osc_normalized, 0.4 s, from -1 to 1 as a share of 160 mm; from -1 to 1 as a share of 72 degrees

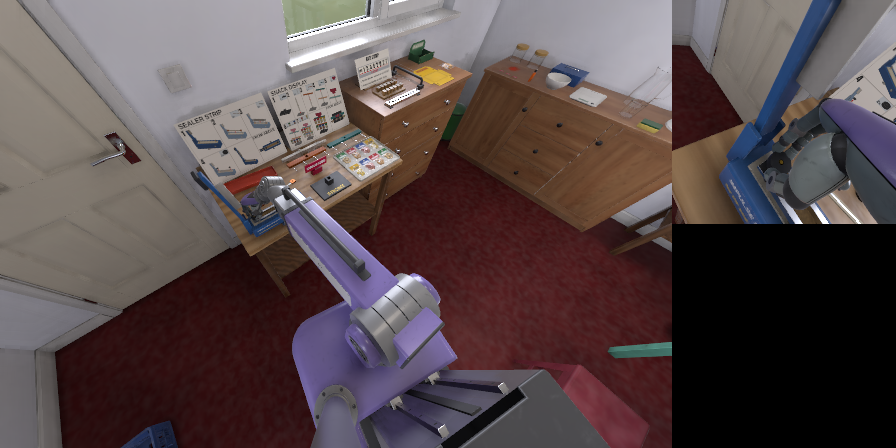R 633 218 89, -4 11 -99, 77 64 4, 18, tips 17 30 121, 24 63 122, 6 64 121, -8 29 69, -17 30 60. Base. Camera 19 142 831, 49 -23 -84, -43 -90 0

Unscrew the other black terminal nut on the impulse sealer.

[-0.003, -0.002, -0.003, 0.005, 0.000, 0.056, 0.56, 0.003, -0.136, 0.053, 0.008, 0.070, 0.014, 0.005, 0.074, 0.021, 0.001, 0.007, 0.018, -0.001, 0.000, 0.015, 0.000, 0.000, 0.000]
